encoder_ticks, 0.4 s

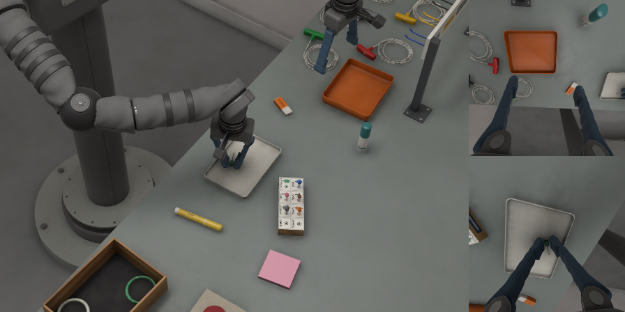R joints 68 6 -78 67 103 -108 -33, 569 32 18, -4 4 -100, -80 -59 1, 14. L joints 71 52 -61 84 122 -127 77, 582 389 161, 0 0 -100, 8 -100 0, 124. Camera 1396 -809 1581, -42 44 -79, 70 72 2
2818,2115,1158,2813,3223,823,1673,14,2855,2642,1348,3004,3437,601,2927,124

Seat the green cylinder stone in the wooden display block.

2817,2116,1157,2814,3220,825,1672,7,2855,2642,1348,3004,3437,601,2927,124
